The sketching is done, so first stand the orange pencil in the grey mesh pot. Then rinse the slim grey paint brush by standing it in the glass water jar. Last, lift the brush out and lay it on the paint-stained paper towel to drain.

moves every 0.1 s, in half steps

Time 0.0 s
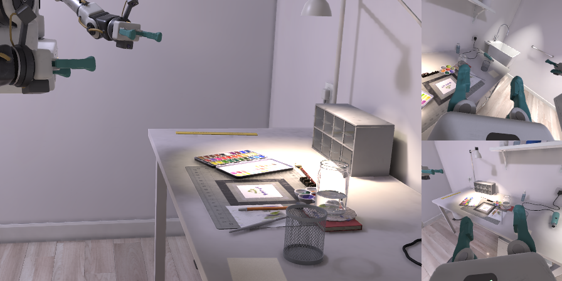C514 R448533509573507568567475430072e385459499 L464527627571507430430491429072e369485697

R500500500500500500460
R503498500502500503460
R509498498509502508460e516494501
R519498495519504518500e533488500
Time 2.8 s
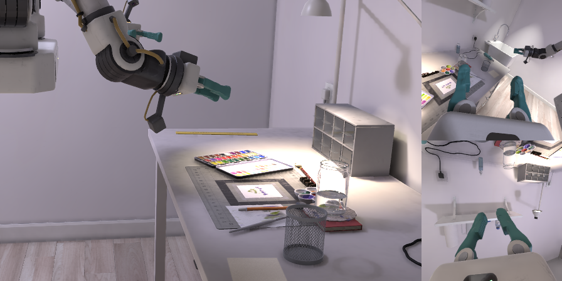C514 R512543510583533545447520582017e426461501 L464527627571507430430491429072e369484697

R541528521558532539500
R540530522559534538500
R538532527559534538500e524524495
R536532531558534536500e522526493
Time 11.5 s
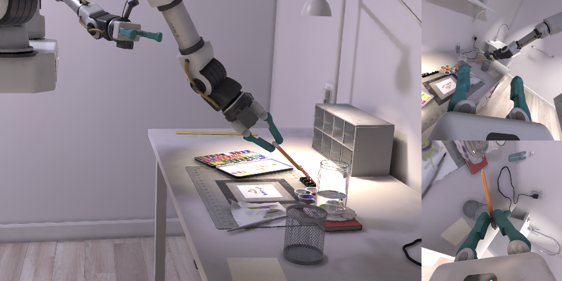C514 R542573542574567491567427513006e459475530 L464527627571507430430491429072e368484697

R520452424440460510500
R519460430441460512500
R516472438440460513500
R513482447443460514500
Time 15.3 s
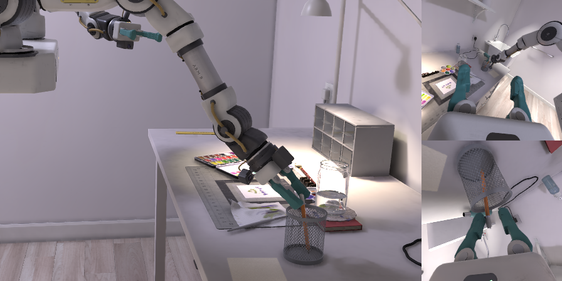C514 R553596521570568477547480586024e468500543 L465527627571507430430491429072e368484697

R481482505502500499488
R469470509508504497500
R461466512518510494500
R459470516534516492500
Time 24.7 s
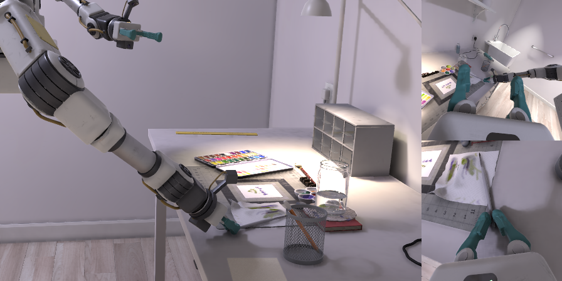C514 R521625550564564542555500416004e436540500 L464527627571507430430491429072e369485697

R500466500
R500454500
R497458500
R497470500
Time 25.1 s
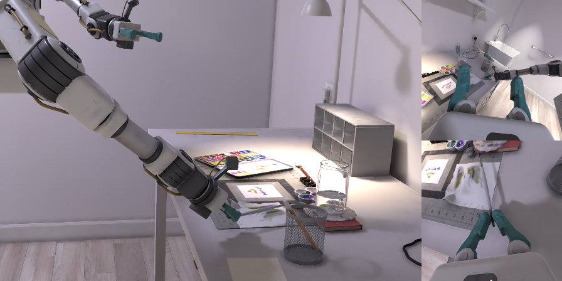C514 R521616550564564542555500416004e437533496 L464527627571507430430491429072e368484697

R497484500
hold
hold
R500498500
hold
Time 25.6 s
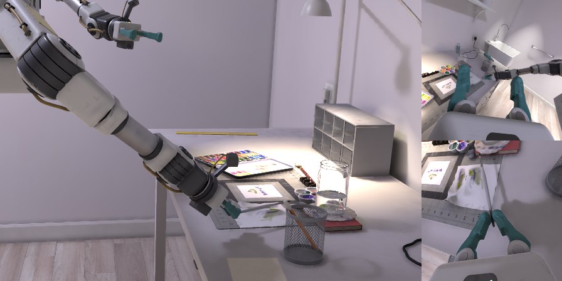C514 R521615550564564542555500416004e437532496 L465527627571507430430491429072e369484697

R500492500499498498500
R500484500495496496500
R501470502488492491500
R505454504479486486500
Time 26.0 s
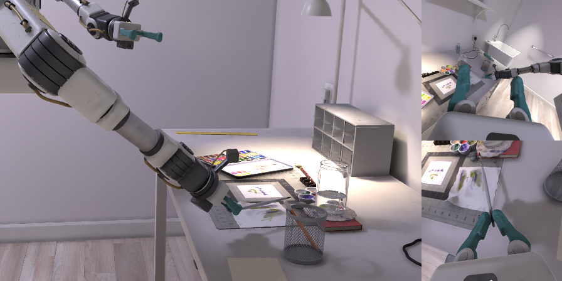C514 R522612551565564541557495418004e438529495 L465527627571507430430491429072e369484697

R514438505469478479500
R522426509458472472500
R531416511451466469500
R539408515447466470500
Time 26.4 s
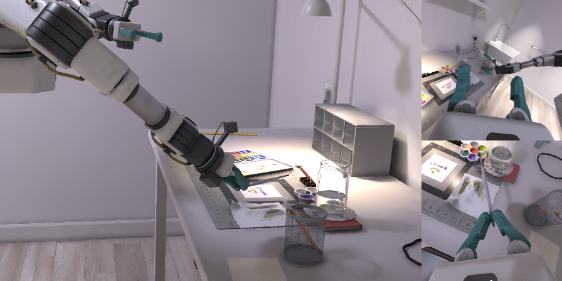C514 R526598552569563536567463436004e443516495 L465527627571507430430491429072e369485697

R545406519444466470500
R550406522443466471500
R555404523441464472500
R560406522442466474500
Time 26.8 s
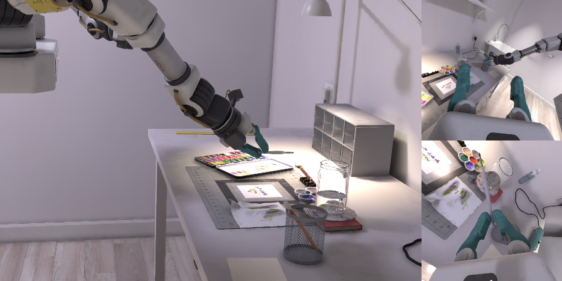C514 R537579556574561529567430476004e454493506 L465527627571507430430491429072e368485697

R561410524441468475500
R561416524440468478500
R561420524439468479500
R560426522437468480500
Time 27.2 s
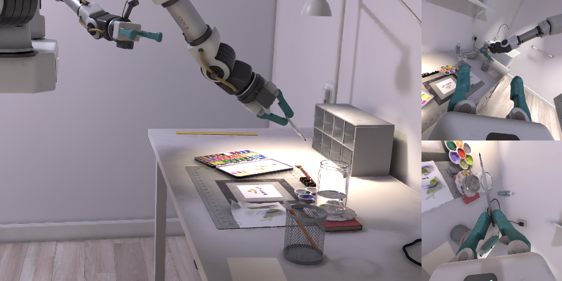C514 R550562562578559521554420524004e458476526 L465527627571507430430491429072e368485697

R556434520437470483500
R552444518437470483500
R545456516435470484500
R540470512435472487500
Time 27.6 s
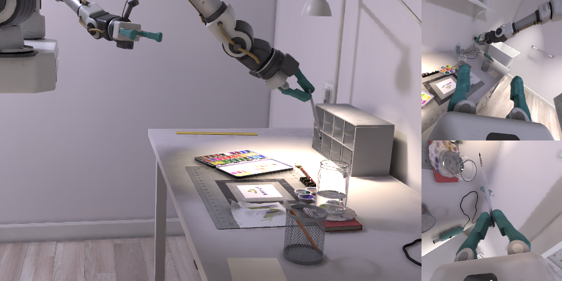C514 R561550566581557513534435568004e459471545 L464527627571507430430491429072e368484697

R533482510437474490500
R525496506444476492500
R514508502455482494500
R507514500470490497500
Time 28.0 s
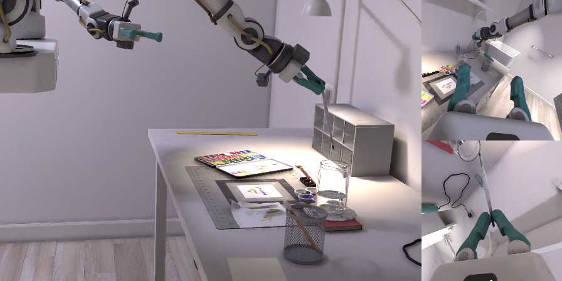C514 R567548569583555505517465592004e459474559 L464527627571507430430491429072e368484697

R503512498484494499500
hold
hold
hold
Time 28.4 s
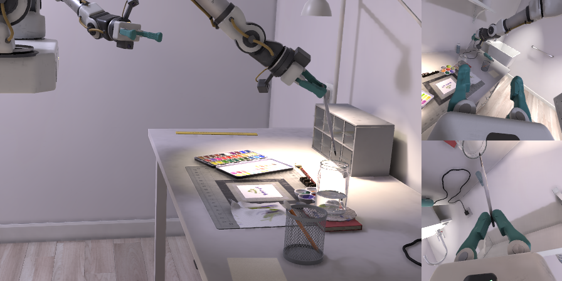C514 R568549569584555504514472595004e460476562 L464527627571507430430491429072e368484697

hold
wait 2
R496500498
hold
R498500497
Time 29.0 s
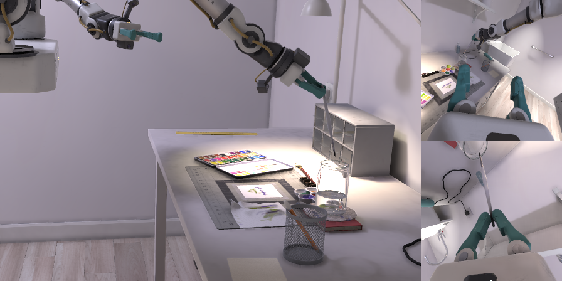C514 R567549568584555504515472595004e460476562 L464527627571507430430491429072e368484697

hold
hold
hold
R500510500
R504528502
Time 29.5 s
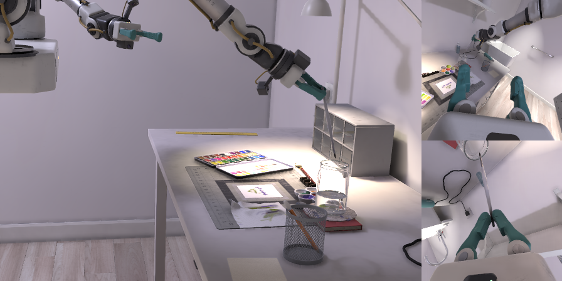C514 R568551568583555504515472595004e460477561 L464527627571507430430491429072e368484697

R509558506
R513584507
R514600509
R514600509499500498500
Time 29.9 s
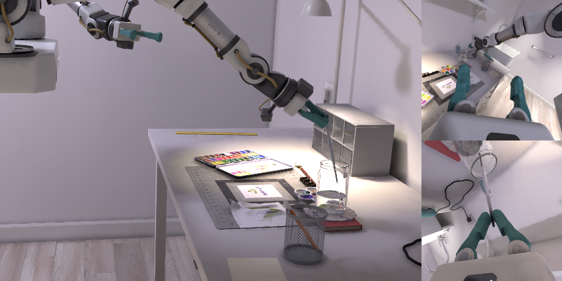C514 R571569570583555503515472595004e465491563 L465527627571507430430491429072e368484697

R510582507
R508560507
R505538504
R501526502
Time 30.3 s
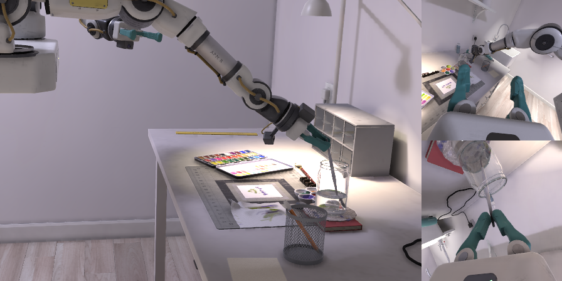C514 R573581572584555503515472595004e466506564 L464527627571507430430491429072e368484697

R500512500
hold
hold
hold
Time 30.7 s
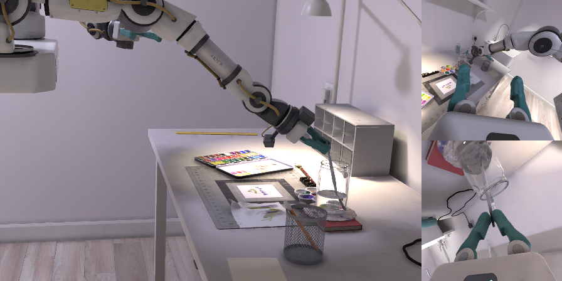C514 R573582572584555503515472595004e466508564 L464527627571507430430491429072e368484697

hold
hold
R499498498500500500534
hold
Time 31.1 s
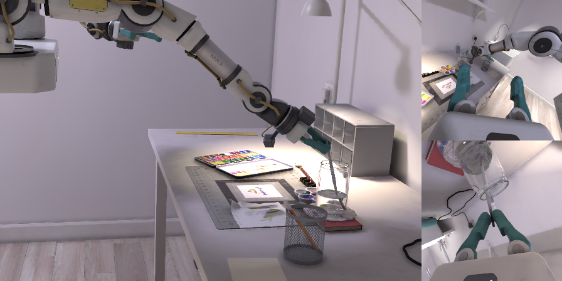C514 R573582572584555503515472595004e466508564 L464527627571507430430491429072e368484697

hold
hold
hold
R496498498
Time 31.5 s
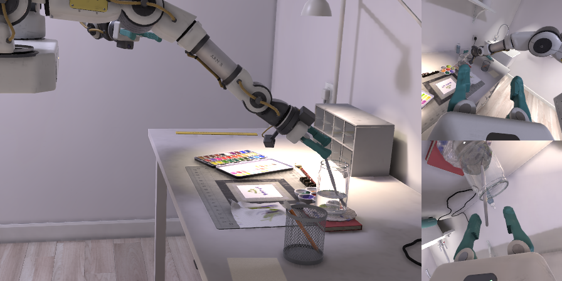C514 R574582572584555503515472595040e466508565 L465527627571507430430491429072e368484697

R490494497
R483488498
R468476497
R452468496
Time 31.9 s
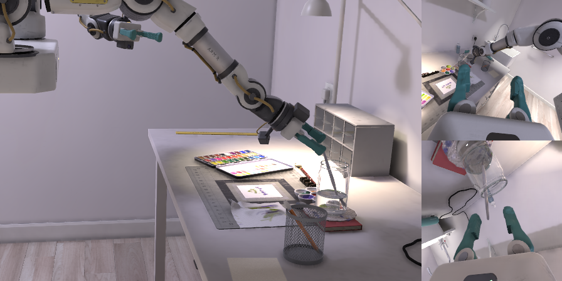C514 R569579572584554503515472595040e466502565 L465527627571507430430491429072e368484697

R448466497
R459472499
R476482498
R489492498
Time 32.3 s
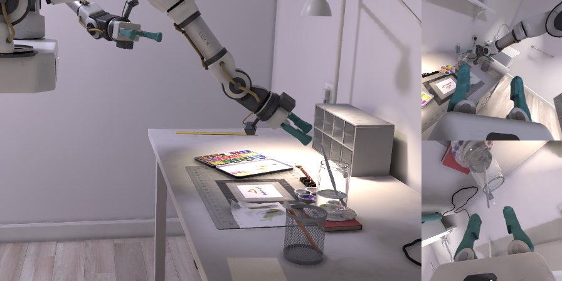C514 R562574571584554503514472595040e464490565 L464527627571507430430491429072e368484697

hold
hold
hold
hold
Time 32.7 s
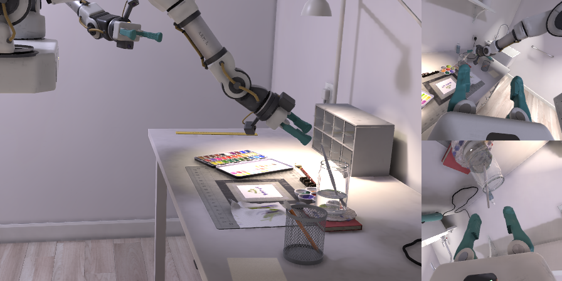C514 R562574571584555503515472595040e464490566 L464527627571507430430491429072e368484697

hold
R499498498
hold
hold
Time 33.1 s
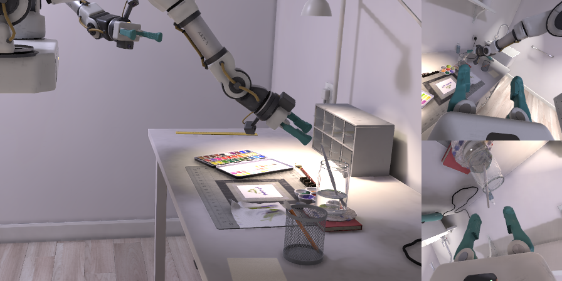C514 R562574571584555503515472595040e464490566 L464527627571507430430491429072e368484697

R504504499502500499492
R512514499503500498500
R523530497505500494500
R532540496506500491500
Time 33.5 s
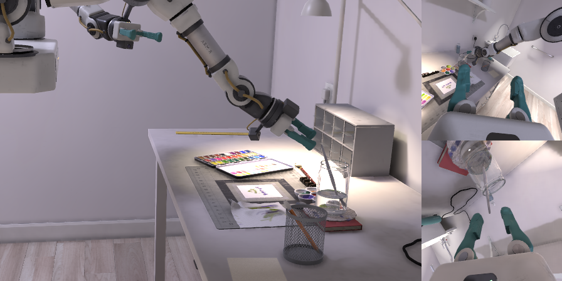C514 R566579571585552504514470594032e465495564 L464527627571507430430491429072e368484697

R533538497506500491500
R532530499
R526520498502500496500
R520512500
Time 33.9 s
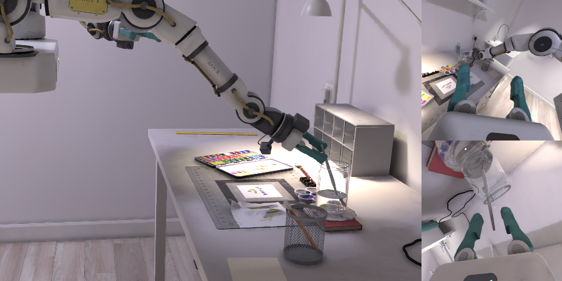C514 R572585571587549505513467594032e467508562 L464527627571507430430491429072e368484697

hold
hold
hold
R499498498500500500468
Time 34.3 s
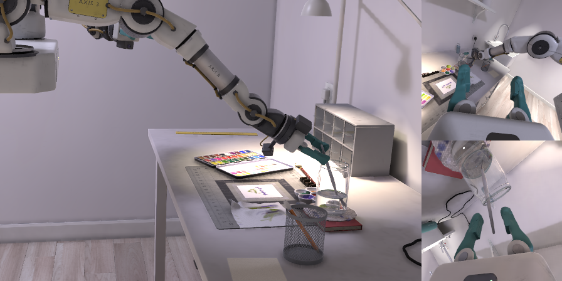C514 R573585572587549505513467594032e466511562 L464527627571507430430491429072e368484697

R499498498
hold
hold
hold
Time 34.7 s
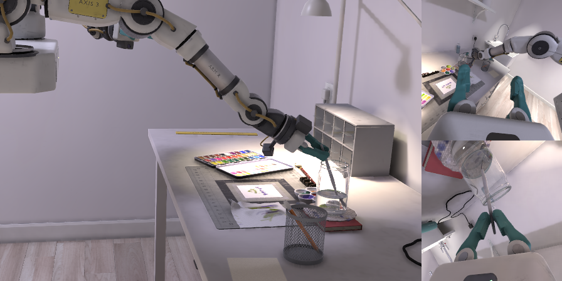C514 R573585572587549505513467594004e466512562 L464527627571507430430491429072e368484697

hold
hold
hold
hold
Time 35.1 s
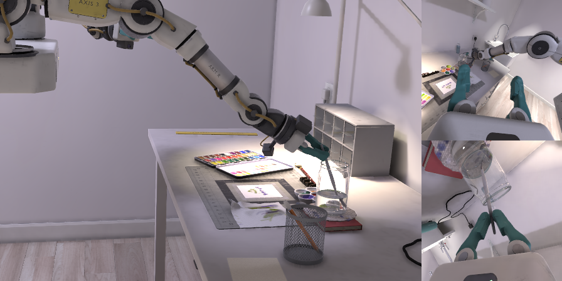C514 R573585572587549505513467594004e466511562 L464527627571507430430491429072e368484697

hold
R495486496
R494470495
R488446491
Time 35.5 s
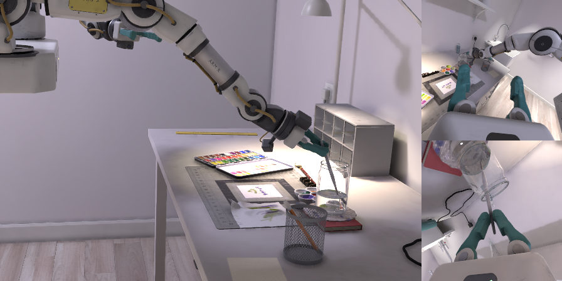C514 R573583571587549505513467594004e467508562 L465527627571507430430491429072e368484697

R483426488
R481406485e488404501
R481396485e482402499
R481402485
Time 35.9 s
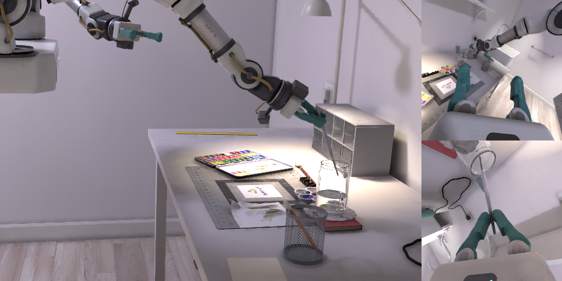C514 R569566569587549505513467594004e465489562 L464527627571507430430491429072e368484697

R482412486
R487434490
R492458493
R496480495
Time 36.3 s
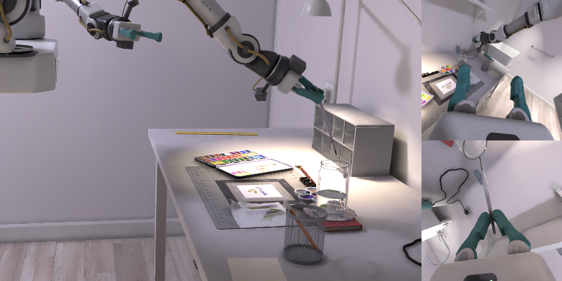C514 R566552567587549505513467594004e461477560 L464527627571507430430491429072e368484697

R498492497
hold
hold
R496492498508502501500
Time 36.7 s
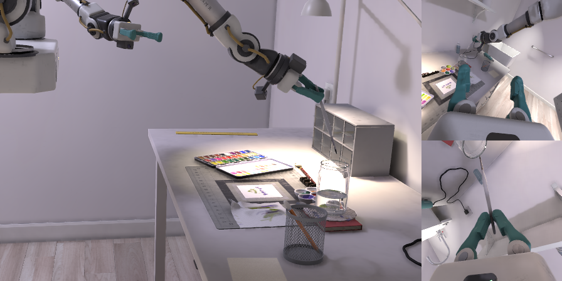C514 R566551567587549505513467593004e460476560 L464527627571507430430491429072e368484697

R494490499520504503500
R490490497535508506500
R485492497548512511500
R475502497562514516500
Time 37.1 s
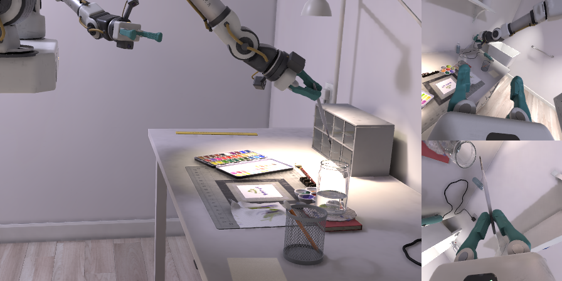C514 R564550567585552513522444580004e460474551 L464527627571507430430491429072e368484697

R466516495569516521500
R461530495572520525500
R455544494572520528500
R450558493569522531500
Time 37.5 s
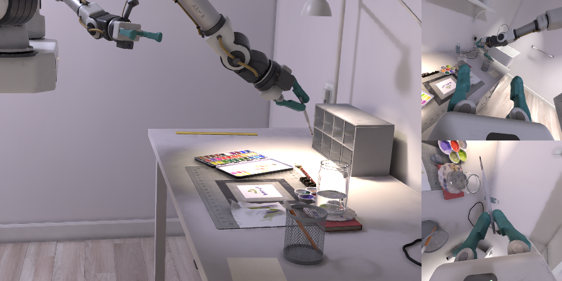C514 R556558566578557528544420541004e460477530 L464527627571507430430491429072e368484697

R446568491568522533500
R443578491566524537500
R442586489563526540500
R441592492560526542500
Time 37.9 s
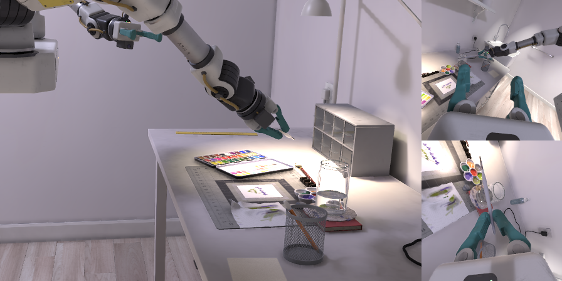C514 R545574563568561541568427495004e457492512 L464527627571507430430491429072e368484697

R441598492557526545500
R443602491555528549500
R446606491550530552500
R451604492546530553500
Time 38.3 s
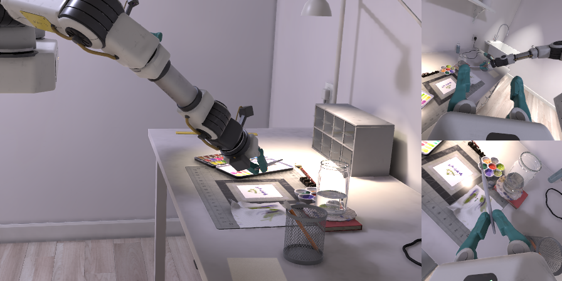C514 R535593562557564551582458461004e453511504 L464527627571507430430491429072e368484697

R457602493542530551500
R466596495531526544500
R472590496522520536500
R483570498512510519500
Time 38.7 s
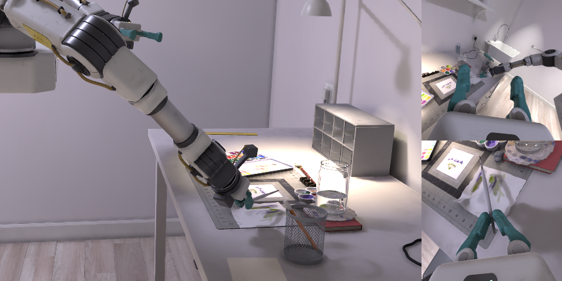C514 R528614561546567558580497440004e453524507 L465527627571507430430491429072e368484697

R490552497
R496536498500502500500
R497524500
R497512500
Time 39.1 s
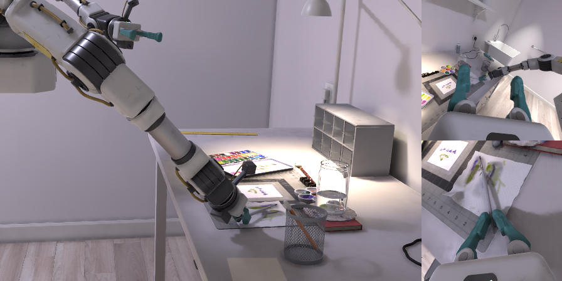C514 R527623561545567558579500439004e452531511 L464527627571507430430491429072e368484697

hold
hold
hold
hold
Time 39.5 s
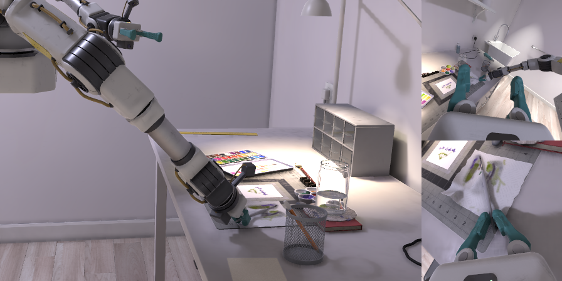C514 R527623560545568558579500439004e452532511 L464527627571507430430491429072e368484697

hold
R501496502
hold
hold
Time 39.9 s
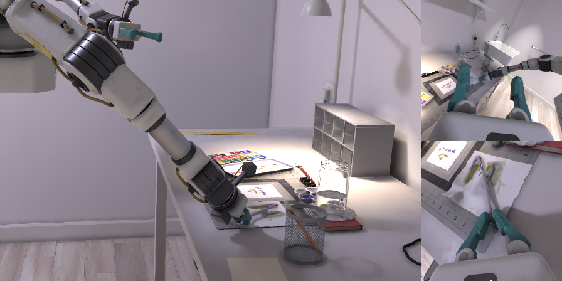C514 R527623561545568558579500439004e452532511 L464527627571507430430491429072e368484697

hold
R497498500500500500518
hold
hold
